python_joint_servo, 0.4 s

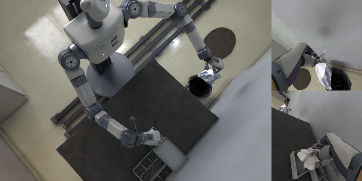R joints 44 16 -11 83 -126 78 144, 680 -149 857, 24 17 -96, 58 76 28, 0, tips 14 36 124, 23 50 126, 3 49 126, -13 48 122, -27 49 110. L joints 45 56 -62 69 23 -38 83, 667 513 666, 30 -4 -95, -74 -63 -21, 0, tips 14 -40 125, 16 -53 126, 6 -45 63, -10 -43 56, -22 -42 51. Torso joints 572. Base. Camera 620 -260 2080, -18 17 -97, 69 72 0
right.servo_j([0.773, 0.283, -0.200, 1.451, -2.207, 1.367, 2.506])
right.gripper.move(0.000)
right.move_thumb(0.014, 0.036, 0.124)
right.move_index(0.023, 0.050, 0.126)
right.move_middle(0.003, 0.049, 0.126)
right.move_ring(-0.013, 0.048, 0.122)
right.move_little(-0.027, 0.049, 0.110)
left.servo_j([0.781, 0.976, -1.074, 1.196, 0.397, -0.661, 1.453])
left.gripper.move(0.000)
left.move_thumb(0.014, -0.040, 0.125)
left.move_index(0.016, -0.053, 0.126)
left.move_middle(0.006, -0.045, 0.063)
left.move_ring(-0.010, -0.043, 0.056)
left.move_little(-0.022, -0.042, 0.051)
torso.move(0.572)
base.move(0.000, 0.000, 0.000)

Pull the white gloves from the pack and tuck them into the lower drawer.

right.servo_j([0.683, 0.295, -0.212, 1.493, -2.276, 1.312, 2.543])
right.move_thumb(0.016, 0.053, 0.118)
right.move_index(0.020, 0.039, 0.121)
right.move_middle(0.004, 0.043, 0.123)
right.move_ring(-0.013, 0.047, 0.122)
left.servo_j([0.728, 0.874, -1.052, 1.050, 0.282, -0.579, 1.514])
left.move_thumb(0.017, -0.062, 0.117)
left.move_index(0.021, -0.031, 0.117)
left.move_ring(-0.010, -0.043, 0.055)
left.move_little(-0.021, -0.041, 0.052)
base.move(0.000, 0.000, 0.001)
